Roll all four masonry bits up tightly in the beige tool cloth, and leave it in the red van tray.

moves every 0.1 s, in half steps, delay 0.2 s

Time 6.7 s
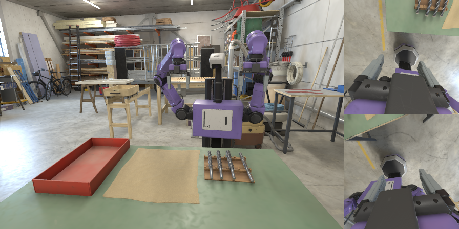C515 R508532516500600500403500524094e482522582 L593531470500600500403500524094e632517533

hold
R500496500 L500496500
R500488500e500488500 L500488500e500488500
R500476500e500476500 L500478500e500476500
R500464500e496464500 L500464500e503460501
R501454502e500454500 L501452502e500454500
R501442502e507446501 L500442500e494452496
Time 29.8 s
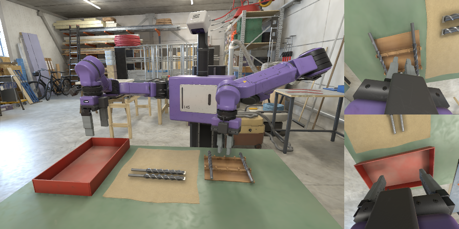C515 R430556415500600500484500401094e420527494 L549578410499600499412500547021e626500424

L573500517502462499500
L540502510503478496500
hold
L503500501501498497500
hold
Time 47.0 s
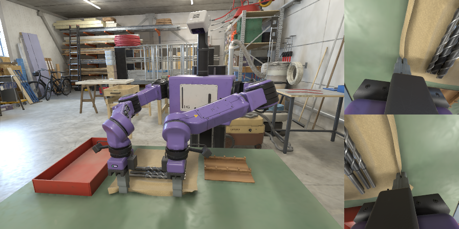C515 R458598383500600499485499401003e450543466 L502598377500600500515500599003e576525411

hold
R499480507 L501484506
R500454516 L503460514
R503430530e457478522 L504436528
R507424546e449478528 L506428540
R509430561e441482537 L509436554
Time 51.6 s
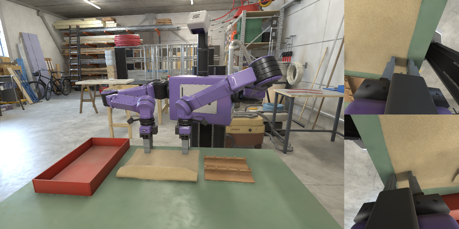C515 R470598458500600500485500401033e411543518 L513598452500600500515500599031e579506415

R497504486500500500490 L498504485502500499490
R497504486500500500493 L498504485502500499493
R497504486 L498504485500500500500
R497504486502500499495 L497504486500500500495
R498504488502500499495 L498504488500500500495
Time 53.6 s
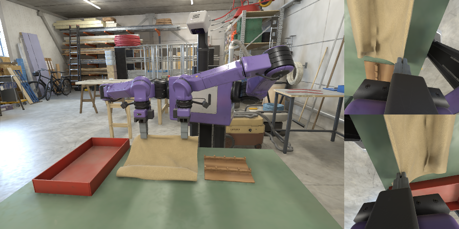C515 R467573442500600500485500401002e413533507 L511572437500600500515500599003e590498417

R484450397 L484446392e496504497
R483468391 L483466386e487512493
R482486384 L482484382e478520489
R481504383495500503500 L481506380496500500500e474530487
R482522384492500502500 L481522380494500501500e468538483
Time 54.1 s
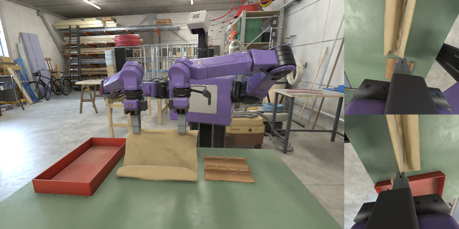C515 R464561419501600501485501401002e422526491 L507559413500600501515499599003e591498418

R482542389490500503500 L483542383491500500500e468544483
R483560395488500502500 L483558391489500501500e468548483
R484576406486500503500 L485578403488500502500e471552484
R487588418484500504500 L487590415486500503500e475556484
R491594439486500503500 L490598437485500502500e482554487
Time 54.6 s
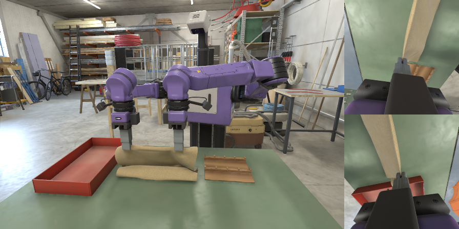C515 R460568394500600497485497401002e435530475 L503566386500600496515504599003e584507414

R492592456486500503500 L494598456486500503500e489548488
R495582478488500502500 L496588477488500502500e495538491
R497572490489500501500 L497574490490500503500e501532493
R498560501489500501500 L499562503490500503500
R501550506 L499554507492500502500
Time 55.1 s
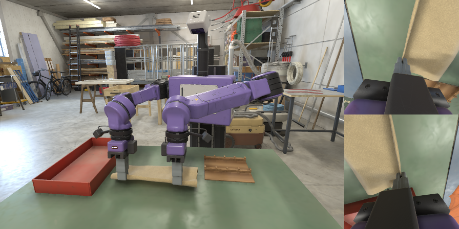C515 R458588382498599487485487402002e442541471 L501587374498599487515513598003e580518411

R499532507 L501534506
R500516504498500501514 L500516504497500499514
hold
hold
hold
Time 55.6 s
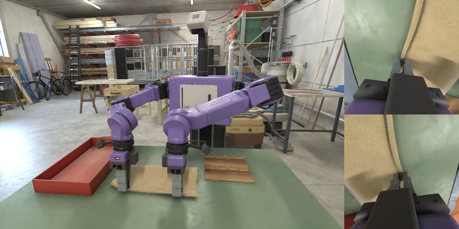C515 R458596383497599483485483403016e439546473 L501596375498599483515517597017e580522411

R499498498 L499498498
R497490486 L497488486
R497476474 L497474474
R502448483504500500500 L501444481503500501500
R509426504508500498540e513466486 L513420499507500501540e514472501
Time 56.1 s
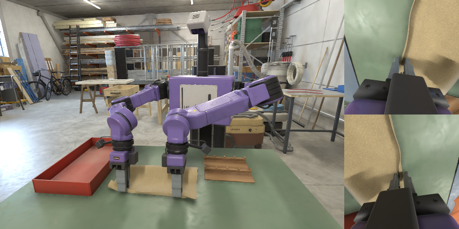C515 R458595382497599483485483403016e439546473 L501595374498599483515517597017e580522411

R536428532511500499540e497472502 L543416520509500500540
R562450555511500499540e486480508 L577430531511500499534
R583478568512500498522e482490512 L603448537510500497500
R593494572512500498500e486492508 L616460536511500499500
R595504573514500497500e495498503 L619468537511500499500
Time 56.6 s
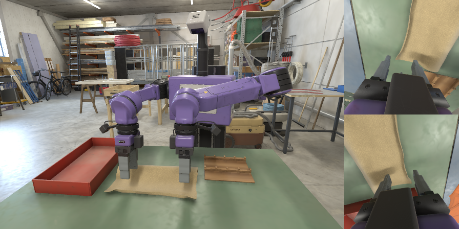C515 R465582386498599489485489402076e441540471 L510579376498599488515512598060e587515411

R593506572513500499500e500496500 L619470537512500498500
R580506561512500498500 L617470538511500496500
R561506548 L614472537511500496500
R536504528506500499500 L597476531510500497500
L574482526508500498500
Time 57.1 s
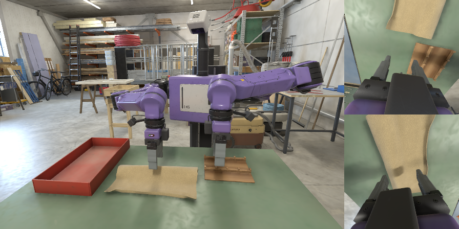C515 R485582401499600498484498401079e439538472 L537571384499600496515505599060e614510414

L543490515505500497500
hold
hold
hold
hold
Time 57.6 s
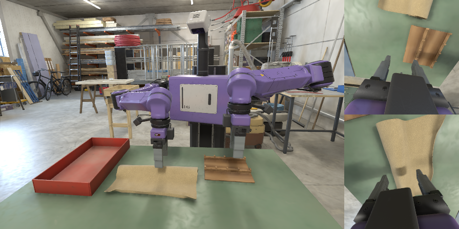C515 R488583404499600500484500401079e440537472 L549568388499600500515500599060e627510420

R501524502500500500503
R501548502e501532502
R501564502
R501560502
R501548502
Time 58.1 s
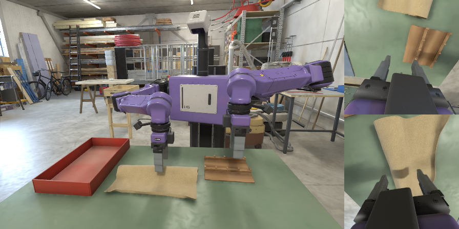C515 R488588404500600500484500401082e440540472 L549568388500600500515500599060e627510420

R501534502
R500520500
hold
hold
R500500500500500500471
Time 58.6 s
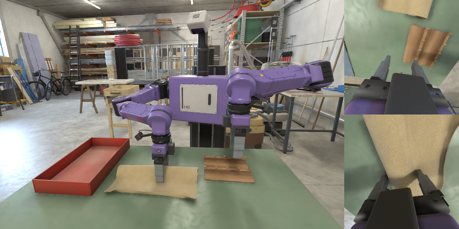C515 R488597404500600500484500401082e440545473 L549568388500600500515500599060e627510420

hold
hold
hold
hold
R501500502500500500495
hold
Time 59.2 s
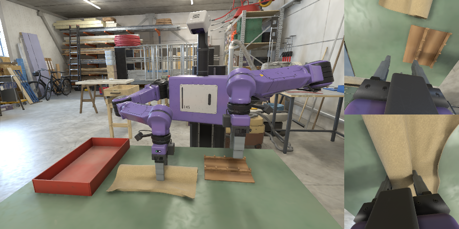C515 R488597404500600500484500401056e440545473 L549568388500600500515500599060e627510420

hold
R500500500502500499510
R500500500502500499504
hold
hold
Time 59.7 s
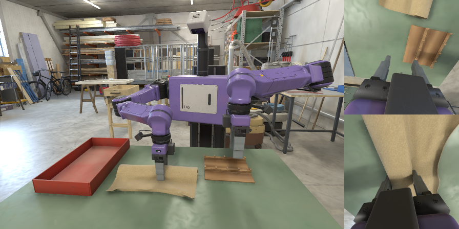C515 R488597404500600500485500401059e440545473 L549568388500600500515500599060e627510420

R498498501
R498488501e498498501
R499478503e498498501
R501472506e495492503
R503478510
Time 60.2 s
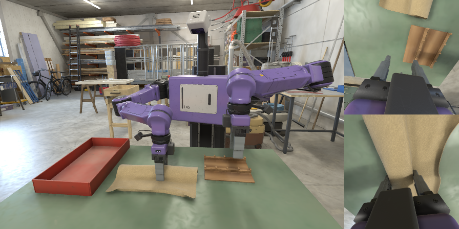C515 R488597404500600501485501401060e440545473 L549568388500600500515500599060e627510420

R502486508
R500496504500500500500
hold
R500500500500500500490
hold
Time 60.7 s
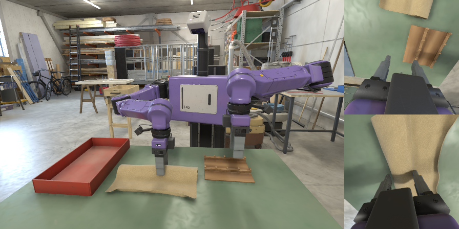C515 R488592406500600500485500401060e439544473 L549568388500600500515500599060e627510420

hold
hold
R500500500500500500490
R500500500500500500490
R500500500500500500490
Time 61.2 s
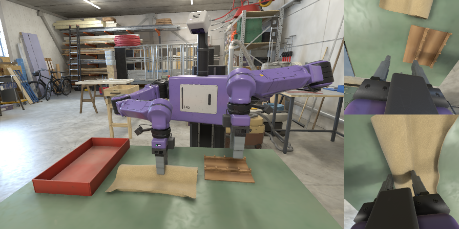C515 R488592406500600500485500401050e439544473 L549568388500600500515500599060e627510420

R500500500500500500490
R500502500500500500490
R500502500500500500490
R500502500500500500490
R500502500500500500490
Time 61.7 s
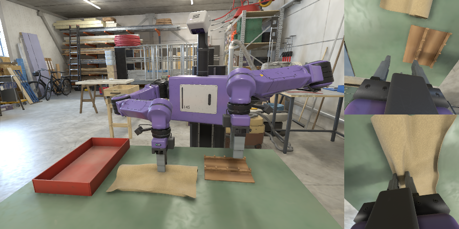C515 R488592405500600500485500401021e439543473 L549568388500600500515500599060e627510420

R500502500500500500491
R498502501500500500491
R498502501500500500491
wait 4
R500484500
R500462500
R500436500
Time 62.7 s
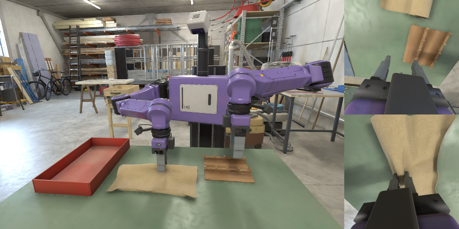C515 R488592405500600500485500401019e439543473 L549568388500600500515500599060e627510420

R501420502500502500500e499458498
R501414502500510500500
R501416502500520500500
R500430500500530500500
R498442501498538501500
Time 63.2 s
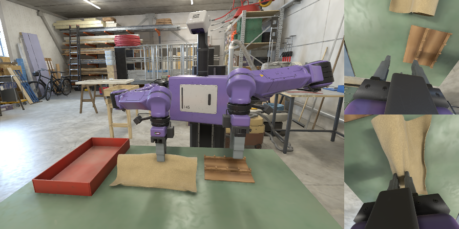C515 R488580405500600500483500402019e439536472 L549568388500600500515500599060e627510420

R496452505498542501500e497466506
R491456505500542500500e494470510
R486458508500542500500
R482460508500542500500
R476462511500542500500
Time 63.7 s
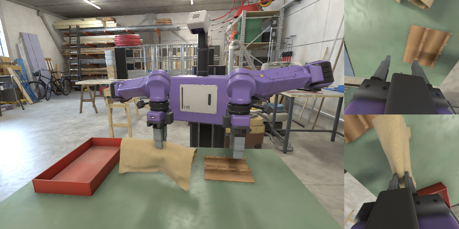C515 R488568406500600500455500411019e439526473 L549568388500600500515500599060e627510420

R473468513500542500500
R468474513500542500500e480480522
R465480515500542500500
R465484515500542500500
R463488516500542500500
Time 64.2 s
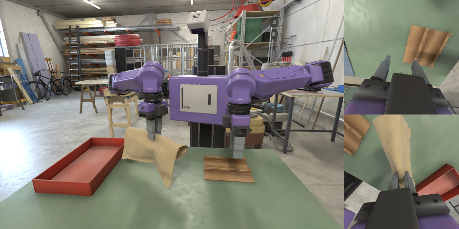C515 R482561408500600500428500431019e436519477 L549568388500600500515500599060e627510420

R463492516500544500500
R463492516500542500500
R464494518500542500500e480494525
R463494516500542500500
R463494516500542500500
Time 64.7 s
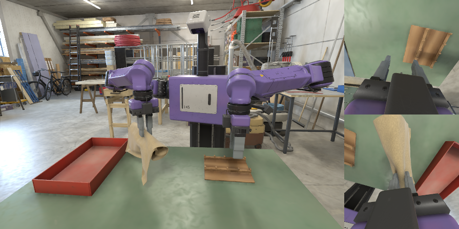C515 R473560411500600500409500459019e431515483 L549568388500600500515500599060e627510420

R463492516500542500500
R463492516500542500500
R464492518500542500500
R468494516500538500500
R473494513500532500500e489496517
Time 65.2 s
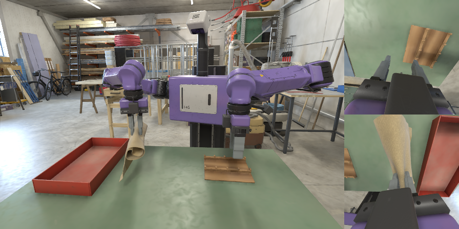C515 R465560415500600500400500492019e426513489 L549568388500600500515500599060e627510420

hold
R495494503501508502500
hold
R501492502
hold
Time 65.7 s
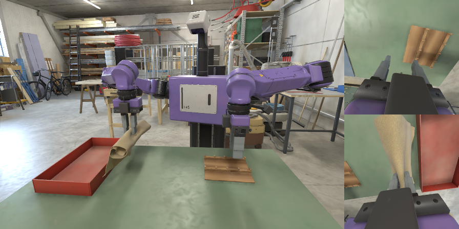C515 R459560417500600500401500513019e424512493 L549568388500600500515500599060e627510420

hold
hold
hold
R502492503
hold
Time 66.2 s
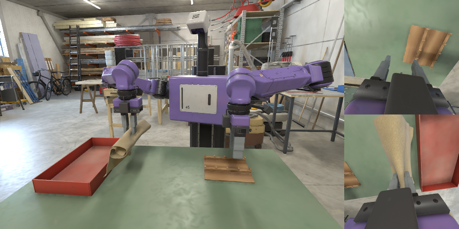C515 R459560417500600500401500513019e424512493 L549568388500600500515500599060e627510420

hold
hold
hold
hold
hold
